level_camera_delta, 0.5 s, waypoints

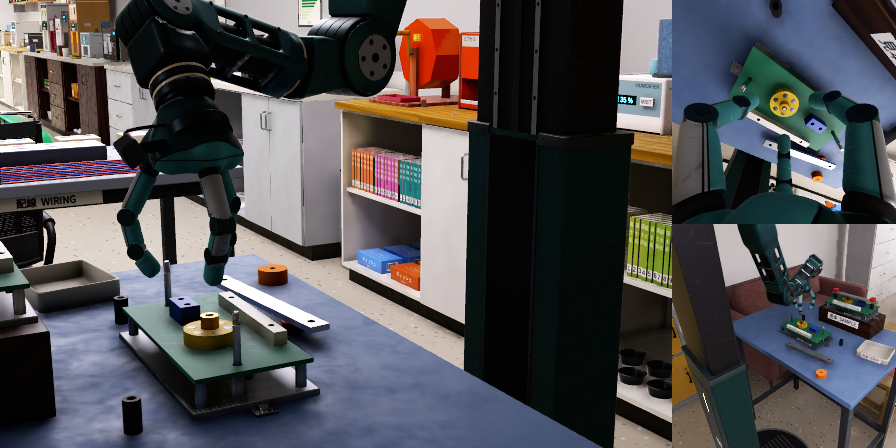R -142 233 896, -1 100 -1, -54 0 84, 67, tips 0 -42 152, 36 21 153, -36 21 153. Base. Camera 1202, 0 21 98, 100 1 0

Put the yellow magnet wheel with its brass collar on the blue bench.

R509534523501468499501t500500500i500500500m500500500
